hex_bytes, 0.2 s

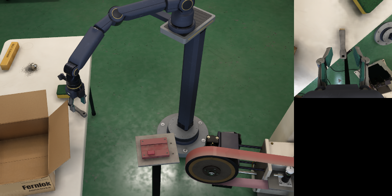R -331 1168 1061, -5 100 4, 64 0 77, 54. Camera 1960, -1 73 69, 100 1 0

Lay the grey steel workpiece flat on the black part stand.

7F28008E87F77FA81FA48
